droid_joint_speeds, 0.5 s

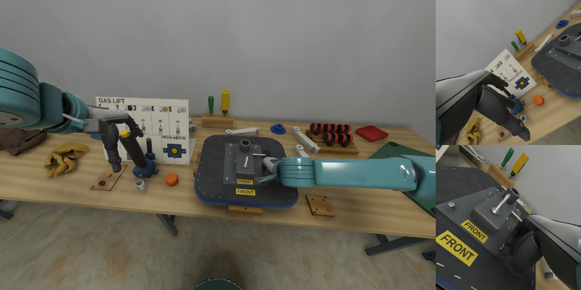R joints 87 48 -102 124 33 -76 93, 474 -176 859, 0 1 -100, 100 -7 0, 0, tips 18 34 107, 19 54 108, 6 44 67. L joints 130 64 -100 139 77 -82 76, 416 225 1081, 0 0 -100, -100 0 0, 96, tips 15 12 123, 21 -106 124, 4 -106 125. Torso joints 278. Base. Camera 162 1 1337, 72 1 -69, 1 -100 0

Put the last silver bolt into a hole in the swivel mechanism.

[-0.04, -0.01, -0.01, -0.02, -0.04, 0.02, 0.01, 1.00, 0.000, 0.000, 0.000, 0.000, 0.000, 0.000, 0.000, 0.000, 0.000, 0.00, 0.00, 0.00, 0.00, 0.00, 0.00, 0.00, 0.00, 0.000, 0.000, 0.000, 0.000, 0.000, 0.000, 0.000, 0.000, 0.000, 0.000, 0.000, 0.000, 0.000]
